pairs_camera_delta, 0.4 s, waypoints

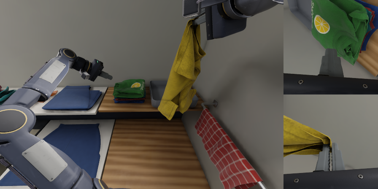R 153 -211 282, -4 -40 92, -32 -86 -39, 4. L -192 -103 617, 67 27 69, -67 62 41, 0. Base. Head 17 36. Camera 1623, 0 -81 -59

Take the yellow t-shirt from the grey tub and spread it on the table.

R: position x=-1 y=+2 z=-7 rotation rx=+0.3 ry=+0.0 rz=+0.0 grip=+2 | L: position x=-1 y=+1 z=-6 rotation rx=+0.2 ry=-0.1 rz=+0.1 | base forward=-94 left=-21 turn_left=+9.4
